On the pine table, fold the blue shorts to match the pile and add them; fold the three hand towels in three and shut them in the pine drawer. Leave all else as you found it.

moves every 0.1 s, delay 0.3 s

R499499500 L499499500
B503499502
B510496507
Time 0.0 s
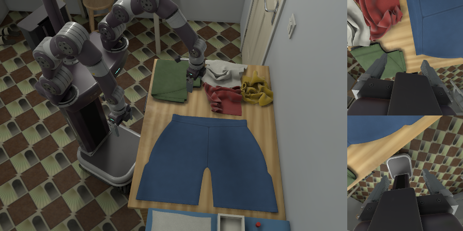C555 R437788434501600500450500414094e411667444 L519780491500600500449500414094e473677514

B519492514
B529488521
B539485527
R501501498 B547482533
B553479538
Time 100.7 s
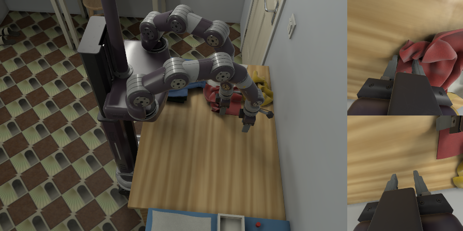C555 R582811448500600500513500599045e536701444 L559831487500600500506500600042e538708497

L499500501503500499492
L499500501502500500500
L499500501502500500492
hold
L499499501501500500496
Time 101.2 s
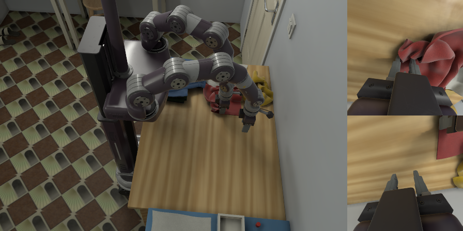C555 R582811448500600500513500599045e536701444 L559831488501600506506494600027e537708495

hold
hold
hold
L499500501500500500494
hold
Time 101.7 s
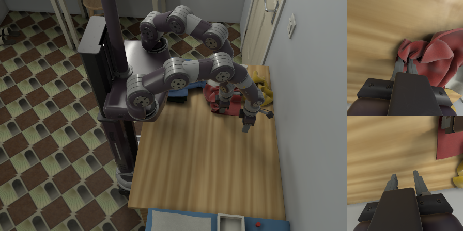C555 R582811448500600500513500599045e536701444 L559831488501600508506492599014e536708494

hold
hold
L499499500500500499495
hold
hold
hold
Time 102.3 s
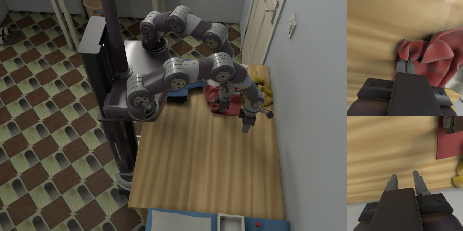C555 R582811448500600500513500599045e536701444 L559831488501600508506492599003e536709494

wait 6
L499496501499498500500
L497493501498495500500
L496488500498492500500
L494485501497491501500
L494484501496490501500
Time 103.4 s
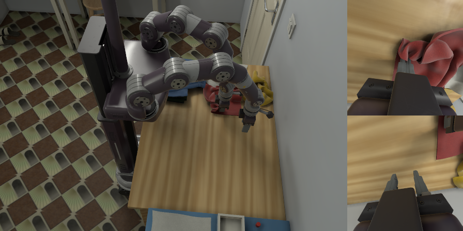C555 R582811448500600500513500599045e536701444 L559830488502600507504493600003e536707495

L494485501496489500500
L495487500497491500500
L497490500498494501500
L498495500
hold
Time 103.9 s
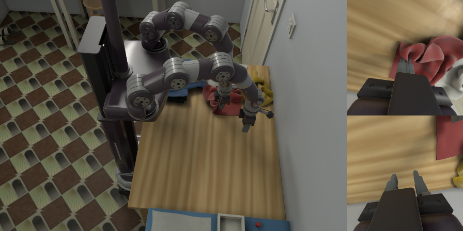C555 R582811448500600500513500599045e536701444 L556823488501600502487499599003e535699498

hold
hold
R499499503 L497497500500497499500
R499499506 L495495500500493499500
R499499510 L492493500500489500500
R499500512 L490492499500485500500
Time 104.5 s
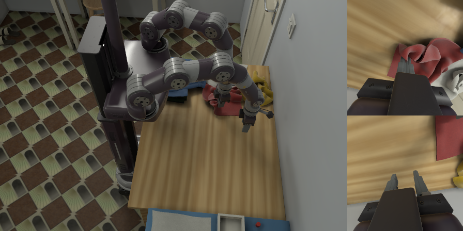C555 R582811449500600500513500599045e536701444 L556821488499600500483500599003e535698498

R500501513 L489491499500483500500
R500501514500500500497 L488492499500483500500
R500501514500500500497 L489492499500484500500
R500502514 L488493499500484500500
R500502515 L488495499500484500500
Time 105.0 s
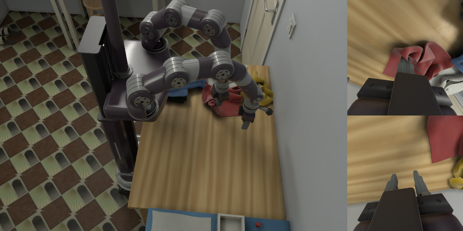C555 R582812454500600500513500599043e536702448 L552817488500600500460500592003e532693497

R500502515 L488496499500483500500
R500502515 L487497499500483501500
R499503514 L487498498499484500500
R499504514 L487499498500484500500
R499504515501500499500 L487500499500484500500
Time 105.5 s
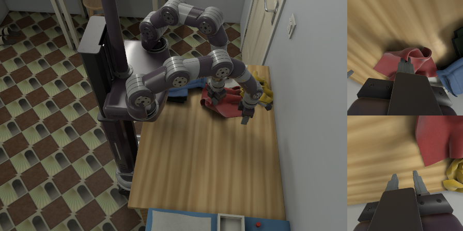C555 R582813462500600500513500599042e536705452 L546815487501600500435500576003e529690496

R499505515502500499500 L486500499500484500500
R500506515502500500500 L486500499500484500500
R500507515502500500500 L486501498500484500500
R499507515502500500500 L486502498500483501500
R499507516502500499500 L485502499500483501500
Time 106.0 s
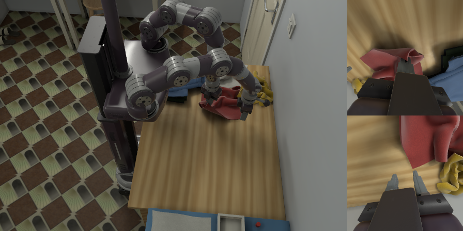C555 R582816470500600502513498599042e536709457 L539815487501600500416501554003e527689494

R499509516502500499500 L485502499500484500500
R499509516 L486503498500484500500
R499509515502500500500 L486504498500484500500
R499507512 L489503499500487500500
R499505508 L491502499500491500500
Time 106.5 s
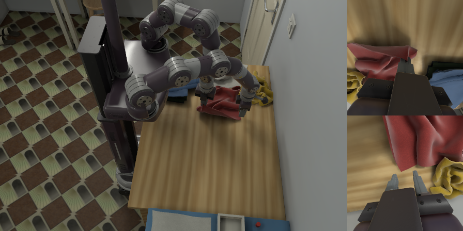C555 R583820478500600505513495599042e536714461 L532816486500600500403500526003e524691491

R499502504501500499500 Le511500490
Le513499490
R500499500 Le515499490
Le515499490
hold
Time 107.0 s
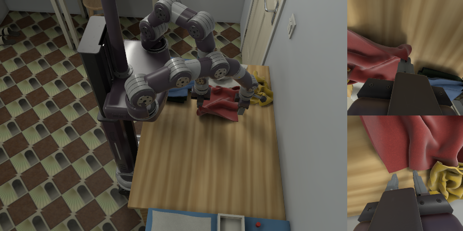C555 R583823483501600506513493599042e535717462 L528818485500600500400500510003e520692491

L499499500500499500500
R498499499
R496499496500499500500
R493499491500498500497
R489501486500497500500
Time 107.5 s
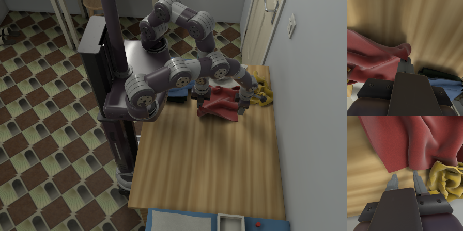C555 R583824483501600507513493599042e536717462 L528818485500600500400500509003e520692491

R487503484500495500500
R489505486499495501500
R492506490499495500500
R495510495500496500500 L499500501
R498512498
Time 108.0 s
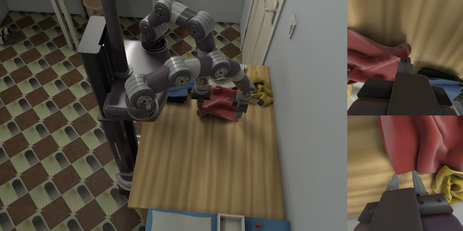C555 R578825476500600507506493600039e536714459 L528818485500600500400500509003e520692491

R499512500
R499509500
R499505500
R499501500
hold
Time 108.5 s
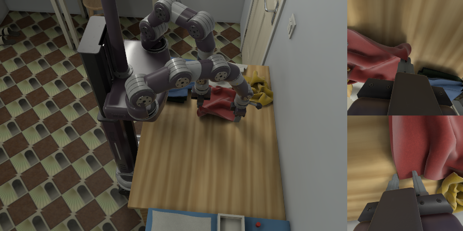C555 R577831475500600506503494600039e536719459 L528818485500600500400500509003e520692491

hold
hold
R499500500500500500497
R499501500
R499502500
R499503500
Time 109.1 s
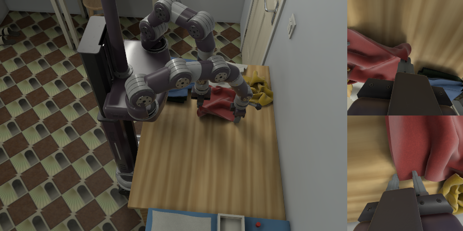C555 R577832475500600506503494600036e536719459 L528818485500600500400500509003e520692491

hold
hold
R499502500500500500503
L499499500
hold
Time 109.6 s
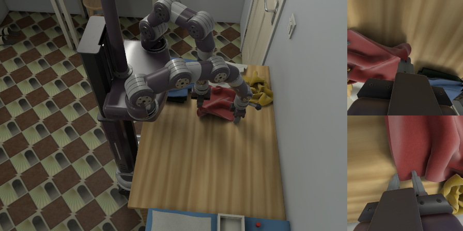C555 R577832475500600506503494600036e536720459 L528818485500600500400500509003e520692491

R499503500
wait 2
R499502500500500500496
hold
R499502500501500500497
R499502501
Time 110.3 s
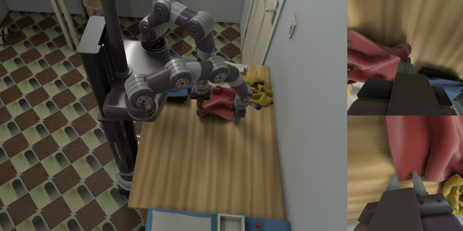C555 R577832475500600506503494600039e536720459 L528818485500600500400500509003e520692491

R499502501501499500496
R499502501502499500500
R499502501502500500497
hold
R499502501502500500496
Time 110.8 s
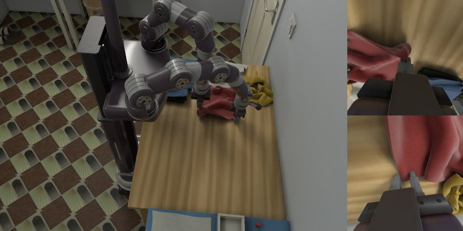C555 R577832475499600507503493600028e536720459 L528818485500600500400500509003e520692491

hold
R499501501502500500496
R499502501502500500500
R499502501503500500496
hold
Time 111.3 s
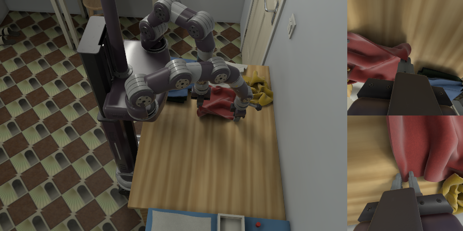C555 R577832475499600509503491600018e537720458 L528818485500600500400500509003e520692491

R498502501503500500493
R498502501502500500493
hold
hold
hold
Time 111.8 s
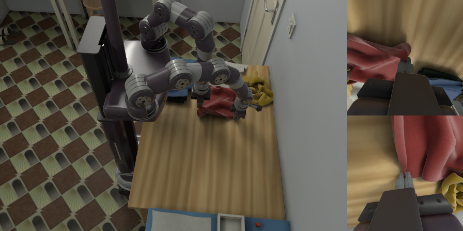C555 R577832476499599513503487599006e535722456 L528818485500600500400500509003e520692491

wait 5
R498502500
hold
hold
hold
hold
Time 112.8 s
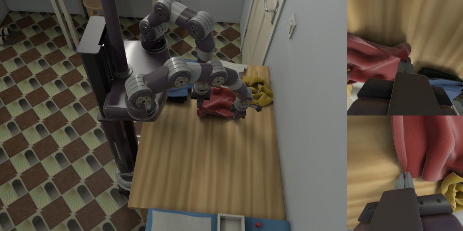C555 R577832476499599514503486599006e534723456 L528818485500600500400500509003e520692491

hold
R498503500
hold
R498502500
hold
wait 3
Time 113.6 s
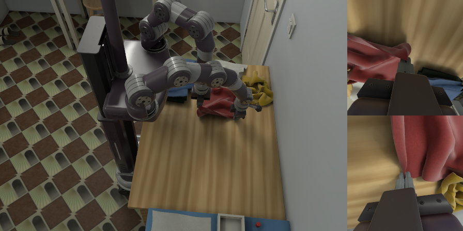C555 R577832476500599514503486599006e533723456 L528818485500600500400500509003e520692491

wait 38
R498496496499501500500e487509495 L499499495
R498490492497502500500 L498499489
R499481485495504500500 L496499482e493500488
R499475480494506500500 L496498477e488502489
R500473477493507500500 L497498475e487502489
R499474475493507500500 L498497475500501499500
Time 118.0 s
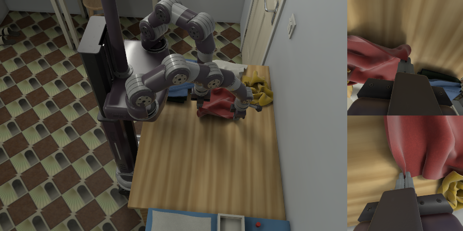C555 R577828473500599510506490599006e530722454 L527818481500600500400500509003e520692487

R500476474494506500500 L498496475
R500479472496506501500 L497495476
R500481470498506501500 L497492475
R500482468499506500500 L499488474
R500483467499506500500 L500484474
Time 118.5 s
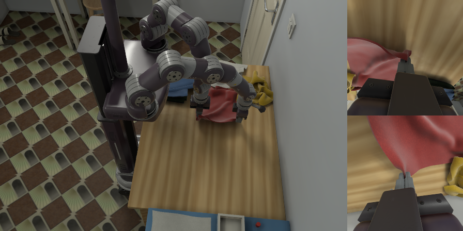C555 R577816459500600501518499598006e528710449 L526817468501600500401501510003e513692481

R500484467499506501500 L500482475
R501485468500505501500 L501480478
R500484469500505500500 L501479481
R499482471499506500500 L502478486
R498481473499507500500 L503478492
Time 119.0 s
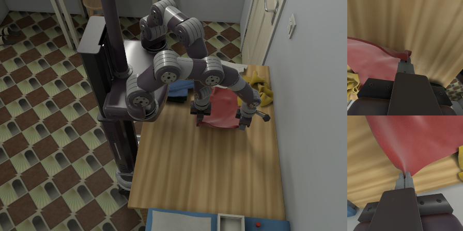C555 R578808442500600501528499596006e528702439 L526808455501600500401501510003e509688478

R498478475500510498500 L505477498500499499500
R497476477500514497500 L507476501500500497500
R496473477500516497500 L509474503499500496500
R495471477500516497500 L510472505499500496500
R495470479500516496500 L512470507500499496500
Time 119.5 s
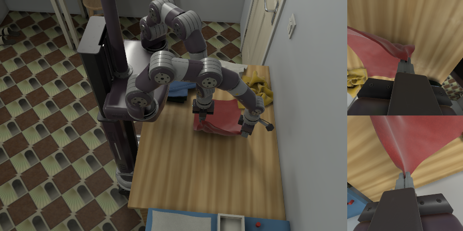C555 R577797428503600501543498590006e524693431 L528797451502600500401502510003e506680480

R495469481500516496500 L513469508500500496500
R495468483500516497500 L514468508500500496500
R495468485501516497500 L514468509500500496500
R495468489501516496500 L515469509500500495500
R494469492501515496500 L515470508500500495500
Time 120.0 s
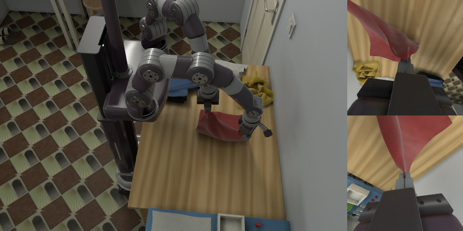C555 R575782416510599500567493574006e515682426 L535781454509600498401509510003e503669488

R493470495502515495500e479484501 L515470508500500494500
R493471496503514493500e477484501 L515471508500499493500
R491471497503514493500e475483502 L515471509500499492500
R490471498503514492500e475482503 L516471509499500491500
R489472499503514492500e473484504 L516472509499500491500
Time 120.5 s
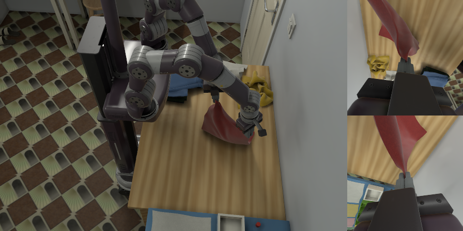C555 R572766412520598500584483552006e504672425 L543766458519598498402519510003e499661497

R489471499503513492500e472484504 L517471509499500491500
R490471499503513493500e476481504 L517471509500500491500e495495508
R490471500503514493500e478478505 L516471509500500491500e496497506
R491471501503514492500 L515471510499500491500
R492470501503512491500 L514470511499500491500
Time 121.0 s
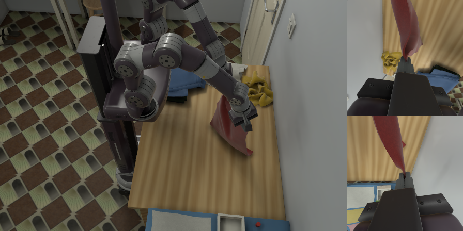C555 R567751410534594499590468529006e489662427 L552751462533594496406533509003e494655504

R493469503504510491500 L512469511499500490500
R494469505504508490500 L512468510499500489500
R495469507503507489500 L512468510499500488500
R495469509503506489500 L512468510499499488500
R496468512503506489500 L511468510499499489500
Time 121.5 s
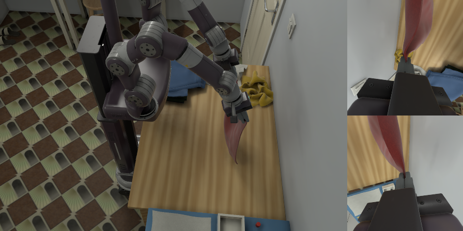C555 R563736411549587496587451507006e475654431 L560735467549587494413549509003e488651512

R497469513503506489500 L510469510499500489500
R498475511503505491500e487494504 L508474508499500491500e491493509
R499482508502504494500e492498502 L505481506500500493500e494493505
R500490504501502497500 L503491503
hold
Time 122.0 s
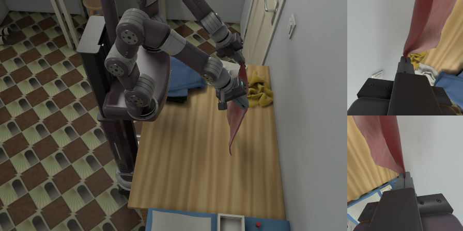C555 R561720416565576494576435495005e463646434 L565719472564576493424565507003e482648518

L500499500
hold
hold
hold
hold
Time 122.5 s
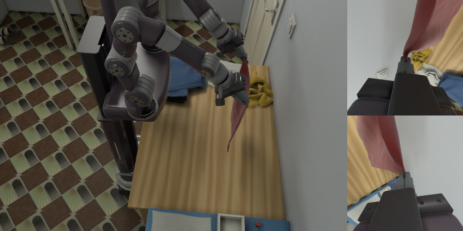C555 R561718417566574494574433493005e461646435 L566717473566574494426567507003e481647519

hold
L500500500500500499500
hold
L499499501
hold
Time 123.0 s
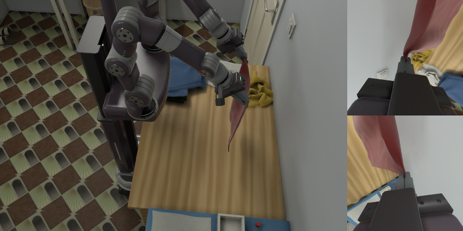C555 R561718417566575494574433493005e461646435 L566717473567574494426567507003e481647519

hold
hold
hold
hold
hold
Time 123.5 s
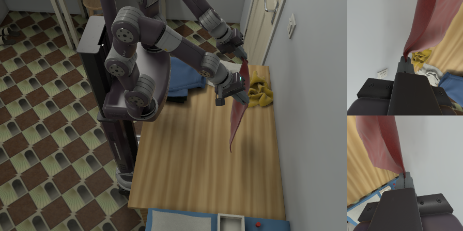C555 R561718417566575494574433493005e461646435 L566717473567574494426567507003e481647519

hold
hold
hold
hold
hold
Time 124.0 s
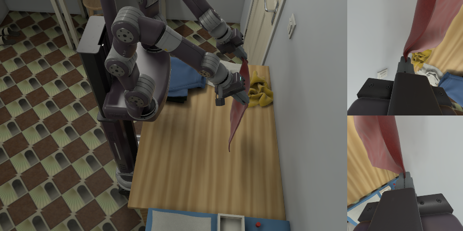C555 R561718417566575494574433493005e461646435 L566717473567574494426567507003e481647519

hold
hold
hold
hold
hold
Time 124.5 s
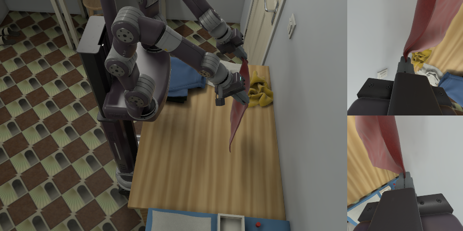C555 R561718417566575494574433493005e461646435 L566717473567574494426567507003e481647519

hold
hold
hold
hold
hold
hold
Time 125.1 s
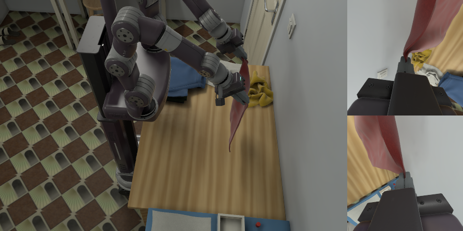C555 R561718417566575494574433493005e461646435 L566717473567574494426567507003e481647519

B499499500
B492494500
L499499500 B482487500
R496498499501500499500 B472479499
B463473499
B455467499
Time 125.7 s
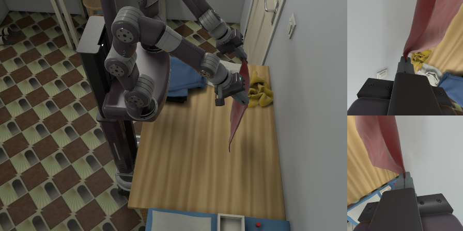C555 R559718416566575493575434493005e458646432 L564718472566574493426567507003e477647517

B450463499
B448461499
B448462499
B449463499
B454466499
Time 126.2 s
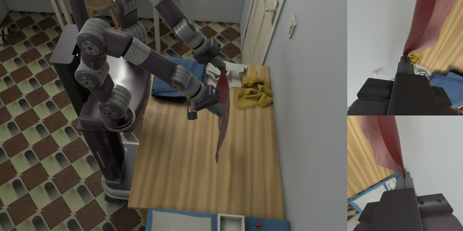C555 R532718400567574494574433492005e433646417 L538717455567574493426567508003e453647502

B461471499
B470478499
B479485499
B490492499
B497492500
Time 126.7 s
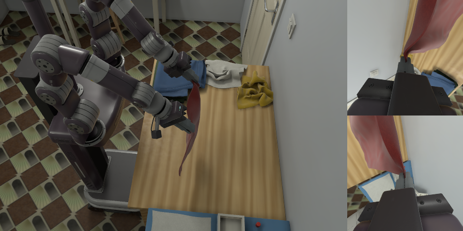C555 R507717385567574494574433492005e409646403 L513717440567574493427568508003e429647488

B499480500
B497465500
B496453500
R494500489 B496449500
B496452500
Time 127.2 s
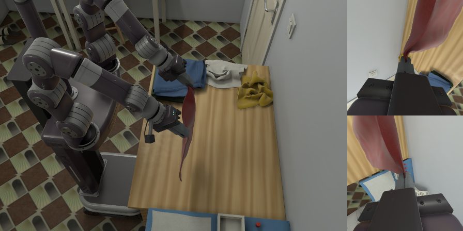C555 R506718379566574493574433493005e405646394 L511718434567574492426567507003e425647478

B496461500
B498477500
hold
hold
hold
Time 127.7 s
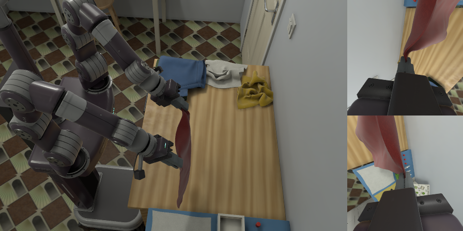C555 R500718353567574494574433492005e400646373 L505717408567574494426567508003e421647457

hold
hold
hold
hold
hold
